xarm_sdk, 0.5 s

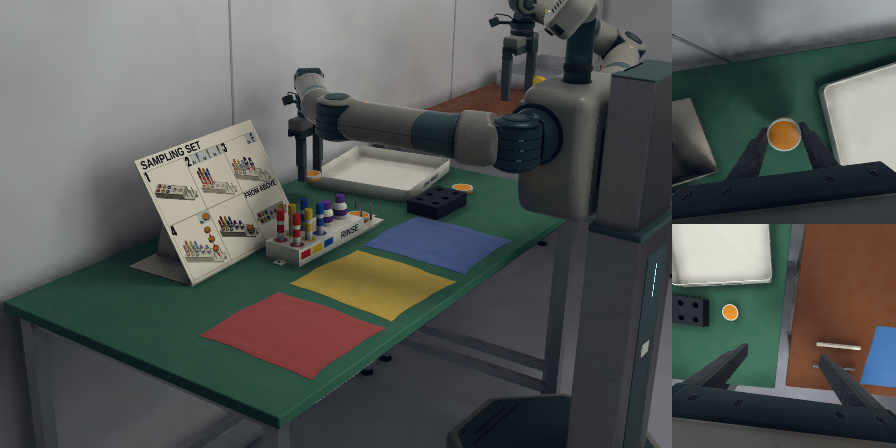R 419 -430 258, 0 0 -100, 0 -100 0, 128. L 758 97 75, -1 0 -100, 4 -100 0, 56. Base. Camera -820 2006 899, 57 -73 -36, -79 -62 1
right.set_servo_cartesian([419.5, -430.4, 258.2, -179.9, -0.1, 0.1])
right.set_gripper_position(850)
left.set_servo_cartesian([758.1, 97.1, 75.1, 180.0, 0.3, 2.4])
left.set_gripper_position(375)
base.move(0.0, 0.0, 0.0)

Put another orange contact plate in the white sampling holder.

right.set_servo_cartesian([419.3, -430.1, 258.5, -179.9, -0.1, 0.1])
left.set_servo_cartesian([675.8, 118.9, 109.0, 180.0, 0.4, 2.3])
left.set_gripper_position(344)
